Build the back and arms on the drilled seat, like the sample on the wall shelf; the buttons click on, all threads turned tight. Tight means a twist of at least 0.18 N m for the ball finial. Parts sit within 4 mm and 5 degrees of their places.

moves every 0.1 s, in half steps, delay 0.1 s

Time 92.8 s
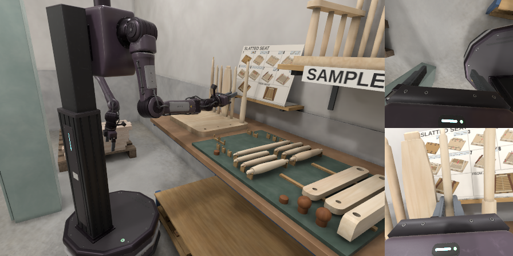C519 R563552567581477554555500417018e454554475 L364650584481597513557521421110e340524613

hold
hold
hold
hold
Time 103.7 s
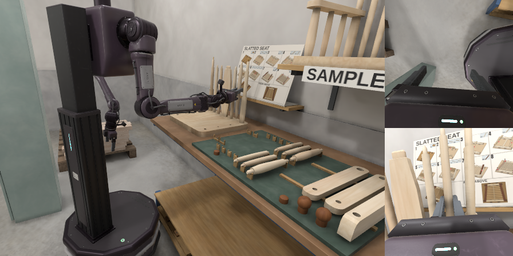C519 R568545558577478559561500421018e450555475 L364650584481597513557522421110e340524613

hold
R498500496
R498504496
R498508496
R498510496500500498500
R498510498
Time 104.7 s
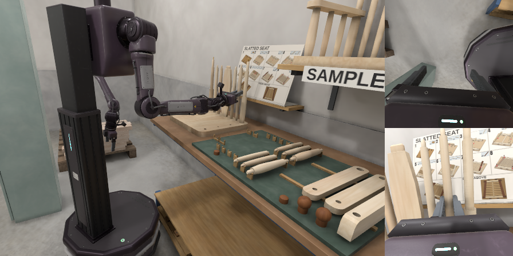C519 R568549557577477559561500421018e450555475 L364650584481597513557522421110e340524613

R500510500
R500510500
R498508498
R498508498
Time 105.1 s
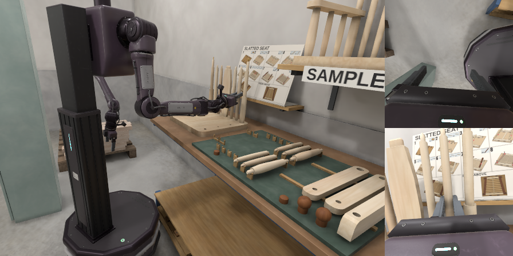C519 R568551558577477559561500421018e450555475 L364650584481597513557522421110e340524613

hold
hold
hold
R500500498500500500500
hold
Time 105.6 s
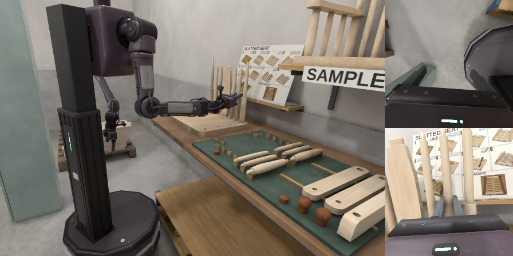C519 R568552557577477559561500421018e450555475 L364650584481597513557521421110e340524613

hold
hold
R498498498
hold
hold
hold
R500498498500500500511
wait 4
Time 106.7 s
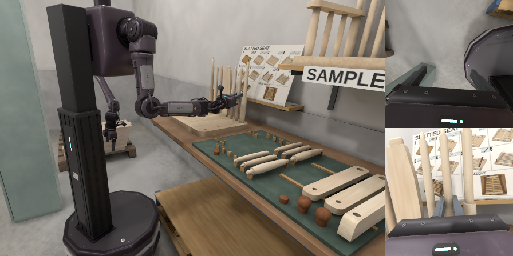C519 R568552557577477559561500421025e450555475 L364650584481597513557522421110e340524613

hold
hold
R485500491
R470500478
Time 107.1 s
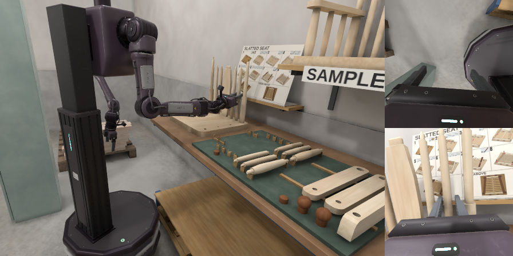C519 R568551557577477559561500421029e449555475 L364650584481597513557522421110e340524613

R457498464
R451492456498502502500
R459490457496504504500
R477490462494506506500
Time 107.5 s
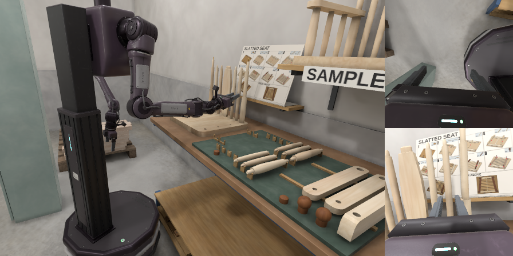C519 R559551549578479559560499420029e439553467 L364650584481597513557522421110e340524613

R495492465491512509500
R507490464487516513500
R513488459485520517500
R514488455482522521500
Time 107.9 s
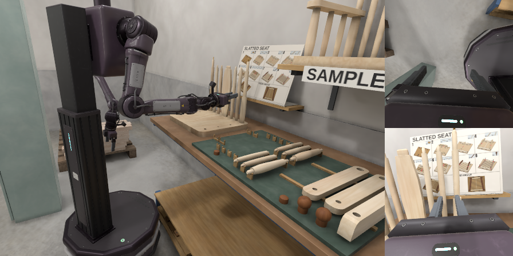C519 R558549542585490552552497415029e434552465 L364650584481597513557521421110e340524613

R514488453482522523500
R516486451484522523500
R516488451484524523500
R512490449486524525500
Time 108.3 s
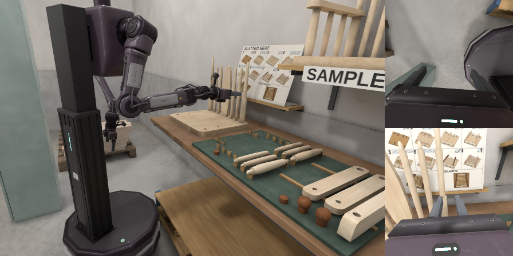C519 R562546531592511537538493408029e433552468 L364650584481597513557522421110e340524613

R510492447486522527500
R508494444486520527500
R505498440488520529500
R501500434489518531500
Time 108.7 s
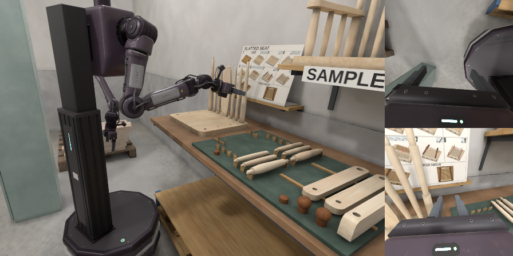C519 R564545520592533519524489404029e437554471 L364650584481597513557521421110e340524613

R500504430489516531500
R496510425489514531500
R494514421491510533500
R491518417491508535500
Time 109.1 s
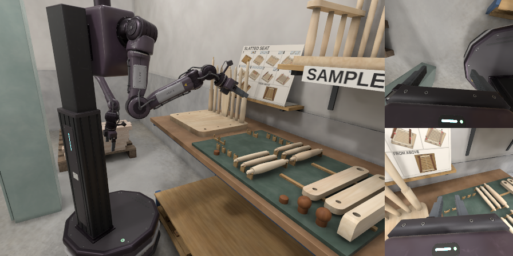C519 R563546505583555506516487402029e442555474 L364650584481597513557522421110e340524613

R485524413493506536500
R481530408493502536500
R479534408493498536500
R481538406493496536500
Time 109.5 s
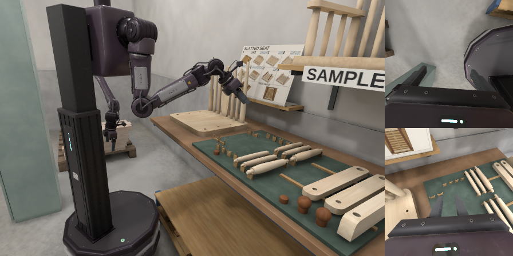C519 R560552486565576501517486402029e447555492 L364650584481597513557521421110e340524613

R489542407493494536500
R495542407493494536500
R503546410495492536500
R509548412495488536500
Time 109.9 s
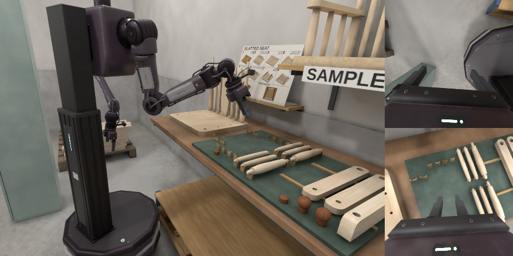C519 R558562466543590500526488404029e461554492 L364650584481597513557522421110e340524613

R515550417495486534500
R520552421497486532500
R524550430498484530500
R527548436498484526500
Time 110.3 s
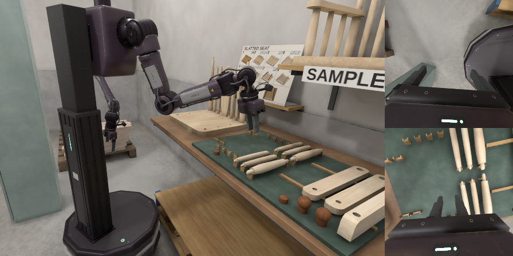C519 R562574448518598502539495408029e476549481 L364650584481597513557522421110e340524613

R524538450498488520500
R517526467499490514500
R507514483499494508500
hold
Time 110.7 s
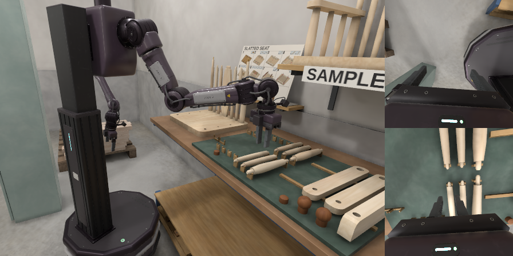C519 R567582439503600502547501412029e484543473 L364650584481597513557522421110e340524613

hold
hold
hold
hold
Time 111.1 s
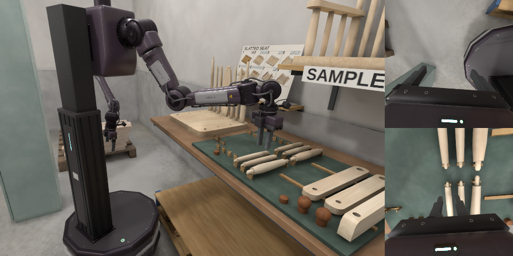C519 R567582438503600502547501412029e484544473 L364650584481597513557522421110e340524613

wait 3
R498498502
hold
hold
R496512502498500500500
R496526502
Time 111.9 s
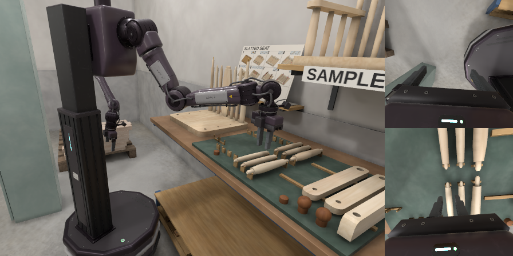C519 R567582439503600502547500412029e483544473 L364650584481597513557522421110e340524613

R496534502
R496534502
R496530500
R498524500
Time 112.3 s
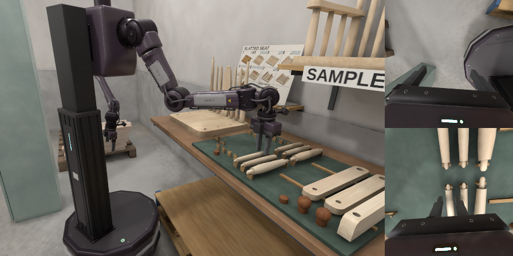C519 R566590439503600501548500412029e482545473 L364650584481597513557522421110e340524613

R498512500
hold
hold
R498496500500500500470
hold
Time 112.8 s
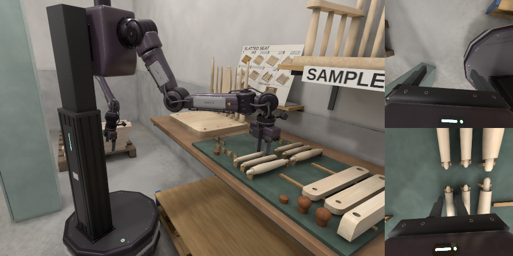C519 R567592439503600501547500412029e482545473 L364650584481597513557522421110e340524613

R498498500
hold
hold
hold
R496496502
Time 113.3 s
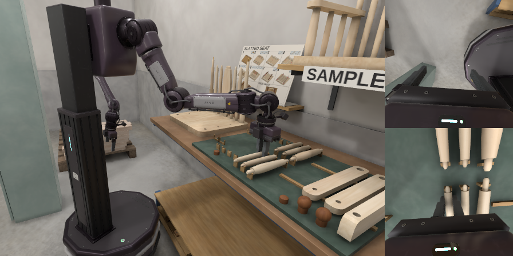C519 R567592439503600501547500412017e482545473 L364650584481597513557522421110e340524613

R496478502
R496456504
R497444510500500496500
R497442518500502494500
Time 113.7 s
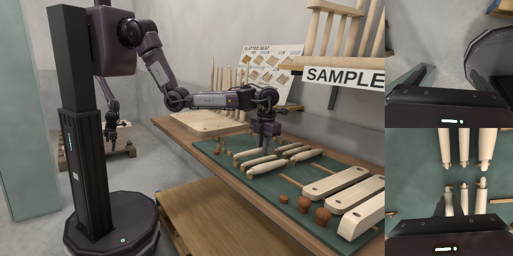C519 R567585440504600501548499412017e482545474 L364650584481597513557522421110e340524613

R495452536503504492500
R494464556505504486500
R492470576506504480500
R491468590506504478500
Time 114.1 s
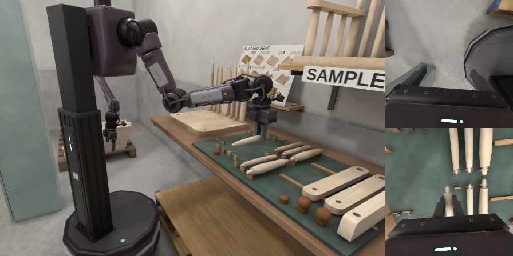C519 R566576451514599504544497410017e477548482 L364650584481597513557522421110e340524613

R490468598506506476500
R490468600508506475500
R490468600508506475500
R490468600506504474500
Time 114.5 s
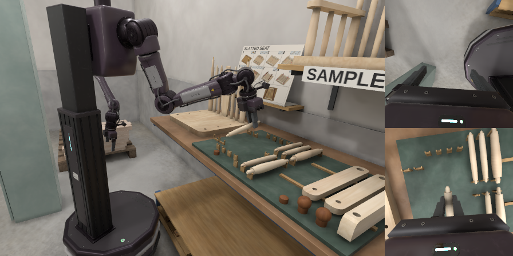C519 R564569474533594507539493408017e466552493 L364650584481597513557522421110e340524613

R488468597506504476500
R486468599506502476500
R482472599506500476500
R480472599508498477500
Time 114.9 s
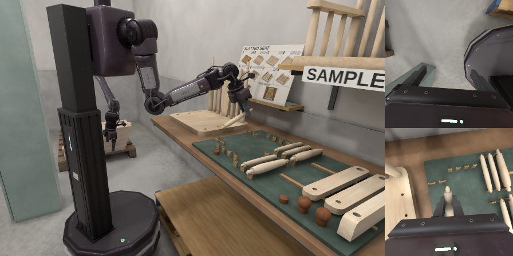C519 R562563496550586509536489407017e453555495 L364650584481597513557522421110e340524613

R476472596508498479500
R472474596508496479500
R466478596510492481500
R462480595511490483500
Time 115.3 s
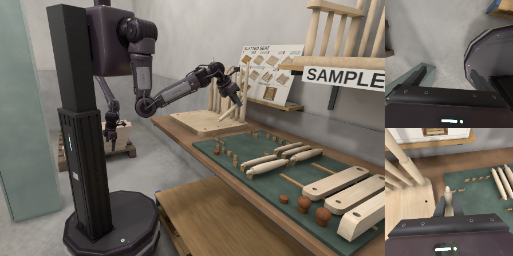C519 R556558517562577516537489408017e445556483 L364650584481597513557522421110e340524613

R456482597511488485500
R450486594511484487500
R445488590513482489500e497494466
R443488590515482489500e498494476
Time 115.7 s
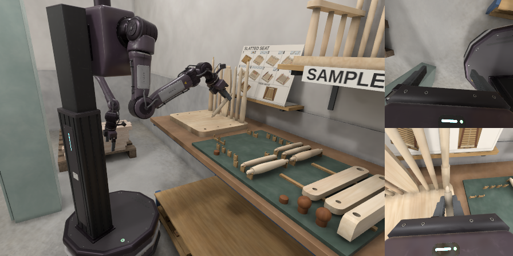C519 R545554538567568529546493411017e444554471 L364650584481597513557522421110e340524613

R443490592515480487500e504494476
R443490592515480485500e508494477
R445490592520480481500e505496486
R447490592522480480500
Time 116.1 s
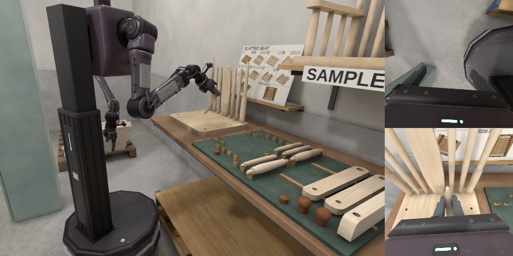C519 R533553559569555547557497418017e446553465 L364650584481597513557522421110e340524613

R449488588522482478500
R453488585522482478500
R460488577524484476500
R464488573524484476500
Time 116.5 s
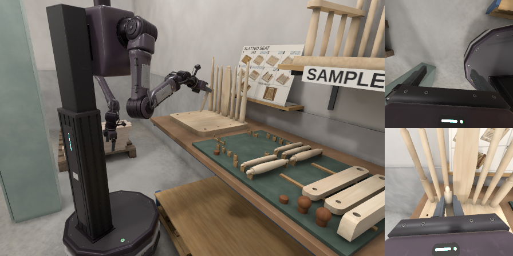C519 R523550578570534563567499426017e445553467 L364650584481597513557521421110e340524613

R464490569524484476500
R467490566526486478500
R469490562524486480500
R473492556522488482500
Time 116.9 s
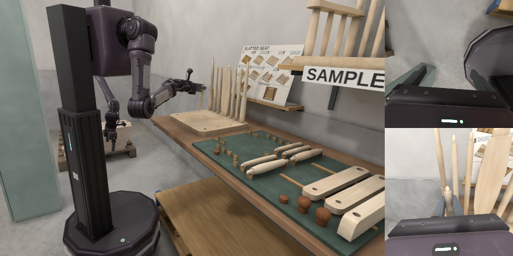C519 R516548594566510575575500434017e445554471 L364650584481597513557521421110e340524613

R484504547517492487500
R495516540513494491500
R503522532506496494500
R508524521502498498500
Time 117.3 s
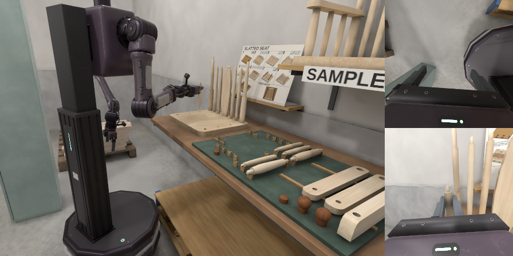C519 R515551603562497578578500438017e448555477 L364650584481597513557521421110e340524613

R507514509
R504504500
hold
hold
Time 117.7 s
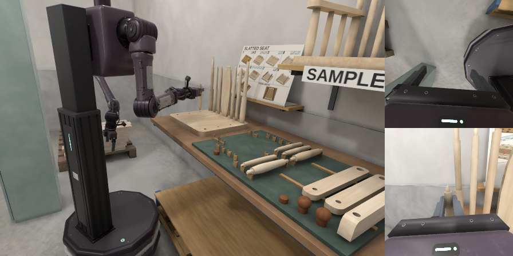C519 R516553605562497578578500438017e448555478 L364650584481597513557521421110e340524613

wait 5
R500500494
R502500494
hold
hold
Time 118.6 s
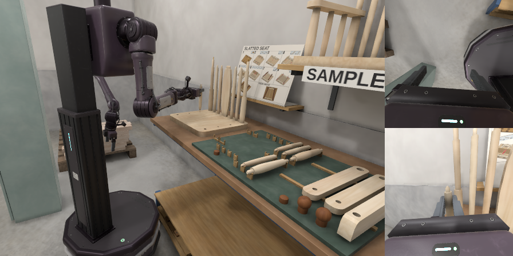C519 R516554604562497578578500438017e448555478 L364650584481597513557521421110e340524613

hold
R498500498
R500504496
R500510496
R500510496
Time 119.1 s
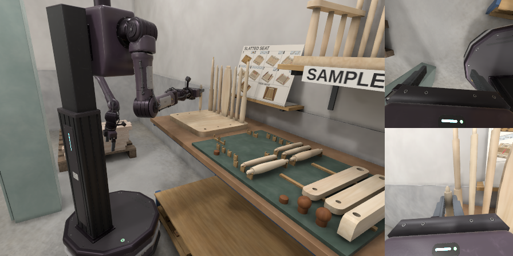C519 R516555604562497578578500438017e448555478 L364650584481597513557521421110e340524613

R500510498
R500510498
R500510498
R500510498500500498500
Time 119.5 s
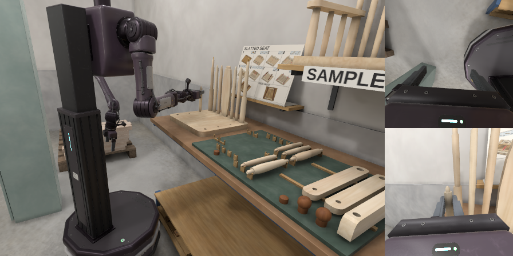C519 R516557604562497578578500438017e448555478 L364650584481597513557521421110e340524613

R500510498
R500508498
R500508496
R500506496
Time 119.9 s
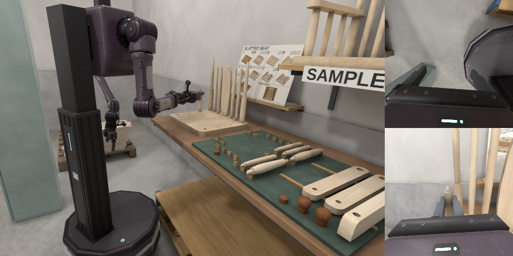C519 R516559604562496578578500438017e448555478 L364650584481597513557521421110e340524613

hold
hold
R500500498500500500500
hold
hold
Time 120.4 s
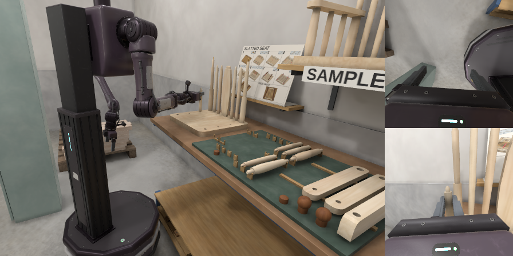C519 R516559604562496578578500438017e448555478 L364650584481597513557521421110e340524613

hold
R500498498
hold
hold
hold
R500498498500500500512
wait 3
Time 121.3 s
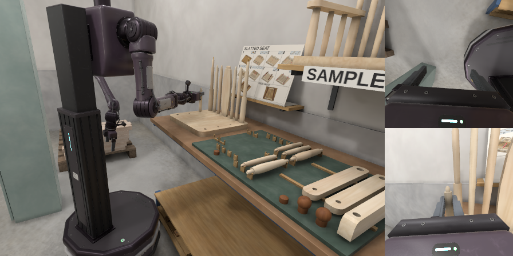C519 R516559604562496578578500438021e448555478 L364650584481597513557521421110e340524613

hold
hold
R496500494
R485500481
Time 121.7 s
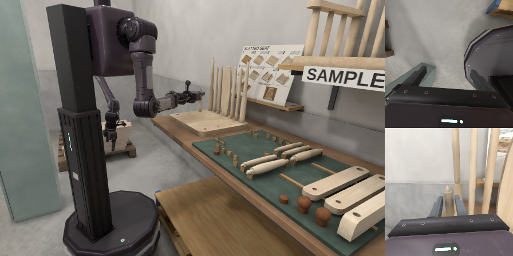C519 R516559604562496578578500438029e448555478 L364650584481597513557521421110e340524613

R475498464
R470496451
R472494446500502502500
R488496447496502504500
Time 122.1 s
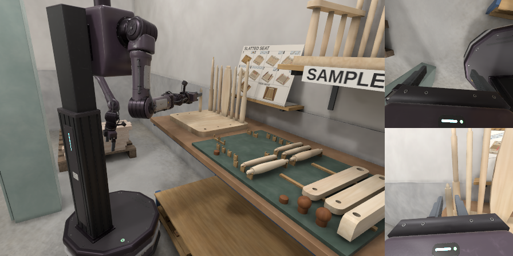C519 R510559595563497578578500437029e443554468 L364650584481597513557521421110e340524613

R508502446493504507500
R535506443489506511500
R555510438485508515500
R566512431483508517500
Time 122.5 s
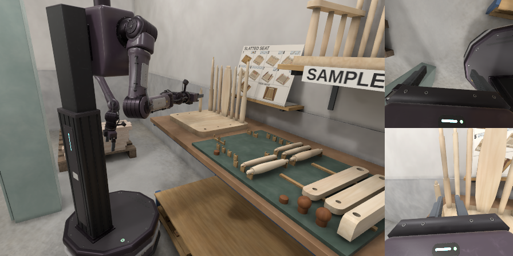C519 R516560582566509575575501434029e444551459 L364650584481597513557521421110e340524613

R570514423480510519500
R569514417480512521500
R565514413482512521500
R561512411482512521500
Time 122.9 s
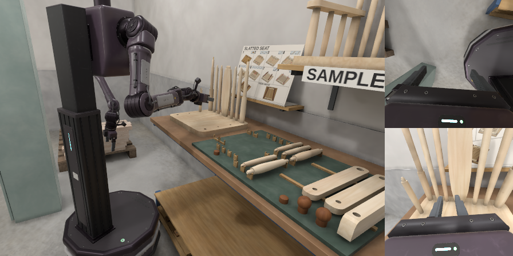C519 R531564565568529567570502428029e448546450 L364650584481597513557521421110e340524613

R557510408482512521500
R552510406484512521500
R548512403486514521500
R546510403486514521500
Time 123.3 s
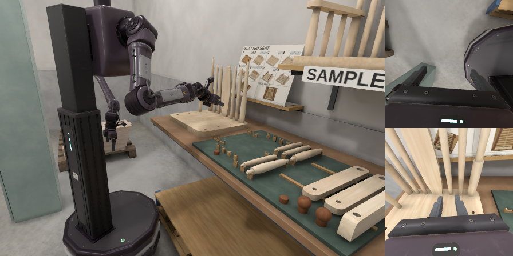C519 R543566544568547556562504422029e451540441 L364650584481597513557522421110e340524613

R544510403486512521500
R544512403486510521500
R542512403486508521500e530478480
R542510403486506521500e538476481
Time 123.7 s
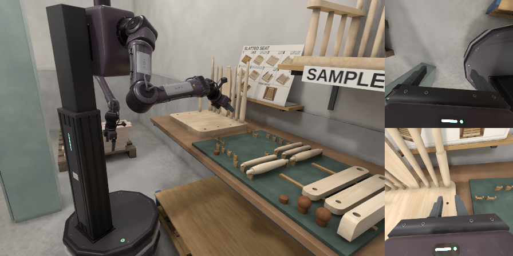C519 R552569523563563545555505417029e455535435 L364650584481597513557522421110e340524613

R540510403486504521500e541476485
R540510405488502521500e545472488
R540510405488502521500
R538508405486500521500
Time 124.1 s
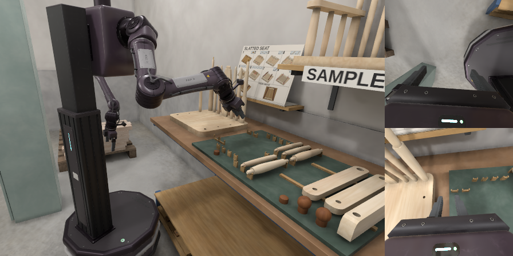C519 R562571501553576537552505415029e464529432 L364650584481597513557522421110e340524613

R538508405486498521500
R538508405486498521500
R536508405486498521500
R532510402486498521500
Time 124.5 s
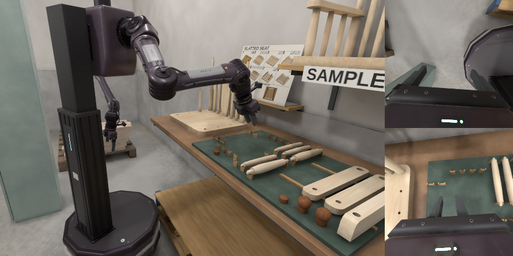C519 R570573480539587530553506415029e475521430 L364650584481597513557522421110e340524613

R526510398484500521500e557436492
R520512395484500523500e557424492
R514512395482500523500e556432504
R506514394480502522500e551444514
